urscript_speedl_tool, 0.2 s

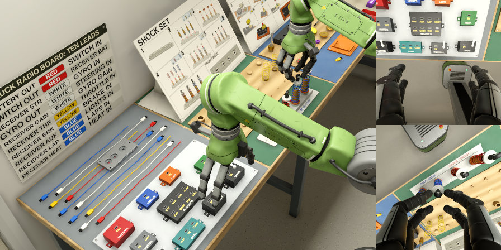R 261 781 1024, 0 100 0, -93 0 -37, 21, tips 18 -18 146, 18 19 147, -18 18 146, -18 -18 146. L 28 758 616, 0 100 0, 61 0 79, 126, tips 18 74 147, 18 -74 147, -18 -74 147, -18 74 147. Base. Camera 910, -6 69 72, 100 8 0

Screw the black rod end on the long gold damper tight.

speedl(in_tool([0.010, 0.037, 0.002, 0.01, 0.02, -2.16]), a=5) # right
rq_move(212) # right
set_thumb([0.000, 0.000, 0.000]) # right
set_index([0.000, 0.000, 0.000]) # right
set_middle([0.000, 0.000, 0.000]) # right
set_ring([0.000, 0.000, 0.000]) # right
speedl(in_tool([0.000, 0.000, 0.000, 0.00, 0.00, 0.00]), a=5) # left
rq_move(0) # left
set_thumb([0.000, 0.000, 0.000]) # left
set_index([0.000, 0.000, 0.000]) # left
set_middle([0.000, 0.000, 0.000]) # left
set_ring([0.000, 0.000, 0.000]) # left
set_base([0.000, 0.000, 0.00])
